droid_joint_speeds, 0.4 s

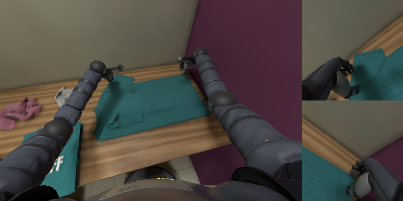R joints 56 12 -11 39 21 -57 -9, 760 -283 81, -1 0 -100, 100 10 -1, 41, tips 15 19 125, 21 75 125, 4 75 125, -13 75 122, -28 76 109. L joints 44 18 -33 70 16 -70 32, 695 209 81, 0 0 -100, -99 -14 0, 41, tips 15 -19 124, 21 -74 125, 4 -75 126, -13 -75 121, -27 -77 109. Torso joints 742. Base. Head -5 54. Camera 122 -6 644, 58 -5 -81, -8 -100 0

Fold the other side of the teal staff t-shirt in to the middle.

[-0.02, 0.00, 0.01, 0.03, -0.01, -0.01, 0.00, 0.58, 0.000, 0.000, 0.000, 0.000, 0.000, 0.000, 0.000, 0.000, 0.000, 0.000, 0.000, 0.000, 0.000, 0.000, 0.000, -0.01, 0.00, 0.01, 0.01, -0.01, 0.00, 0.00, 0.58, 0.000, 0.000, 0.000, 0.000, 0.000, 0.000, 0.000, 0.000, 0.000, 0.000, 0.000, 0.000, 0.000, 0.000, 0.000, -0.072, 0.000, 0.000, 0.000, 0.00, 0.00]
